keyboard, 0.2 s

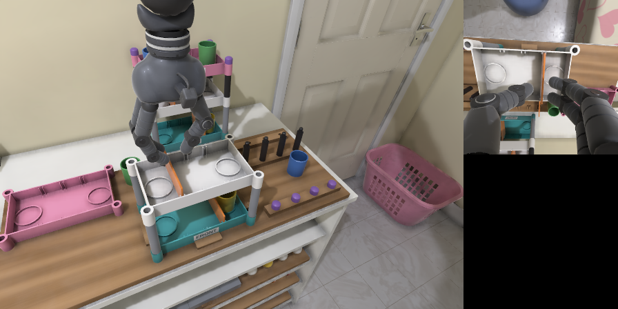R -88 331 393, -4 100 -1, -90 -4 -43, 25, tips 0 -24 176, 15 23 178, -15 23 178. Base. Camera 577, 4 66 75, 100 -6 0

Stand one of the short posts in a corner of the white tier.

> d16 r2 w20 e2 x1
